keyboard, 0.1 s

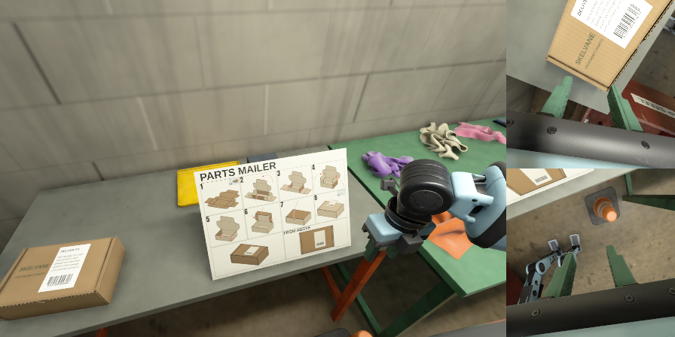R 282 472 269, 1 100 0, 99 -1 16, 43. L -566 459 243, 0 100 9, 42 8 -90, 50. Base. Head -10 40. Camera 634, 0 64 77, 100 0 0

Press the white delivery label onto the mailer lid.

L> a6 r3 i1 q1
